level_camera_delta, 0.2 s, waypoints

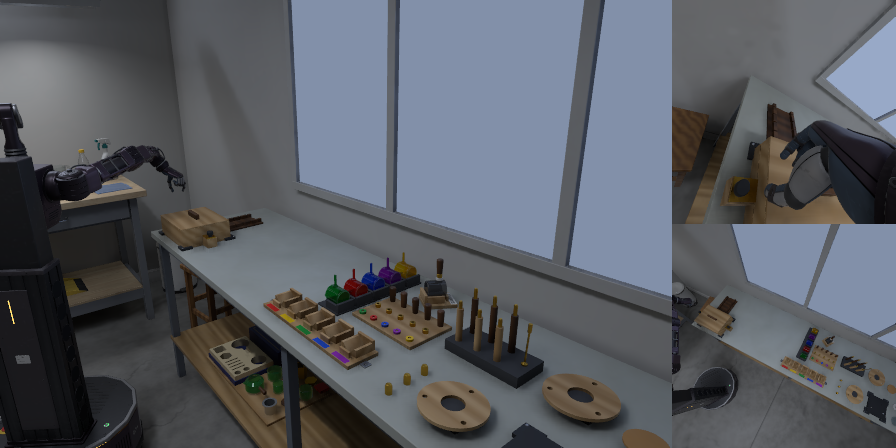R -769 545 2257, -1 100 0, 99 1 16, 22, tips 12 16 104, 13 63 105, 5 37 62, -8 34 55, -18 32 50. Base. Camera 732, -1 31 95, 100 2 0

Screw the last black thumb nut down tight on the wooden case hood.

R500497500500500500500t500500500i501499500m500500500r500500500l500501500
